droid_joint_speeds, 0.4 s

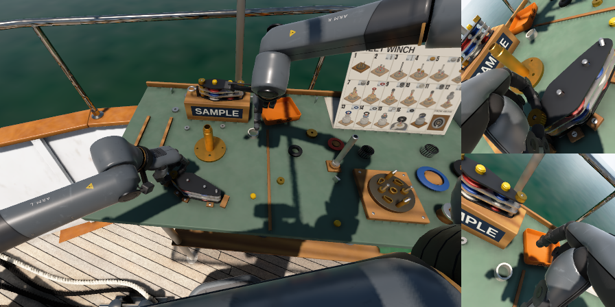R joints 104 66 -110 103 -113 61 -87, 581 -187 164, 0 0 -100, 91 -42 0, 71, tips 17 -13 122, 29 105 124, 6 44 75, -13 40 67. L joints 30 65 -58 129 43 -49 24, 466 102 57, -1 3 -100, -66 75 3, 7, tips 16 -29 107, 25 -61 108, 6 -44 69, -13 -40 61. Torso joints 714. Base. Head -10 54. Camera 122 -13 610, 58 -10 -81, -17 -99 0

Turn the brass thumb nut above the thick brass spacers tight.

[0.00, -0.01, 0.00, 0.00, 0.00, 0.01, 0.00, 0.26, 0.000, 0.000, 0.000, 0.000, 0.000, 0.000, 0.000, 0.000, 0.000, 0.000, 0.000, 0.000, 0.61, -0.05, -0.13, -0.46, 1.92, -0.19, -2.49, 1.00, -0.003, 0.017, 0.010, 0.001, -0.016, 0.012, 0.000, 0.000, -0.009, 0.000, -0.001, -0.007, 0.000, 0.000, 0.000, 0.000, 0.00, 0.00]
